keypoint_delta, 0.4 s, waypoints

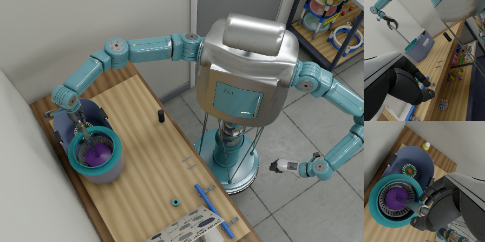R -427 1321 667, 20 88 -43, -22 47 85, 37, tips 15 21 125, 21 73 125, 4 73 125. L 388 1567 562, -32 94 9, 91 34 -23, 2, tips 15 -34 124, 16 -59 125, 6 -44 74. Base. Camera 1775, -1 89 46, 100 2 0

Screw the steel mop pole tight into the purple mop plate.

R467500459594502610533497548t500500500i500500500m500499499 L500500500504502499496499501t500500500i500500500m500500500 B500500500
